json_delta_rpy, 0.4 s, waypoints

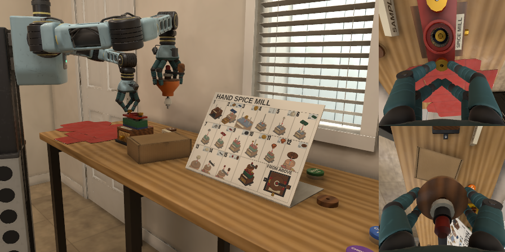R 490 -158 301, 0 0 -100, 92 39 0, 76, tips 19 -45 131, 19 47 131, -19 47 131, -19 -45 131. L 380 157 153, -3 8 -100, -95 -32 0, 18, tips 19 17 131, 19 -18 131, -19 -6 127, -19 6 127. Base. Camera 148 -1403 406, 32 92 -21, 95 -33 1

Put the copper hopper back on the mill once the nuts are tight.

{"right": {"position": {"x": -0.6, "y": 0.6, "z": 1.6}, "rotation": {"roll": 0.0, "pitch": -0.1, "yaw": 0.0}, "grip": 0.55, "thumb": {"thumb_x": -0.9, "thumb_y": 28.5, "thumb_z": -3.1}, "index": {"index_x": 8.0, "index_y": -42.0, "index_z": -9.0}, "middle": {"middle_x": 8.0, "middle_y": -43.0, "middle_z": -9.0}, "ring": {"ring_x": 3.0, "ring_y": 40.0, "ring_z": -9.0}}, "left": {"position": {"x": 18.4, "y": -3.3, "z": 0.6}, "rotation": {"roll": 0.3, "pitch": 0.1, "yaw": -66.3}, "grip": 0.03, "thumb": {"thumb_x": -0.4, "thumb_y": -11.3, "thumb_z": -4.2}, "index": {"index_x": 0.0, "index_y": 18.4, "index_z": -7.5}, "middle": {"middle_x": 0.0, "middle_y": 6.4, "middle_z": -3.3}, "ring": {"ring_x": 0.0, "ring_y": -6.4, "ring_z": -3.3}}, "base": {"forward": 0.0, "left": -0.1, "turn_left": 0.0}}
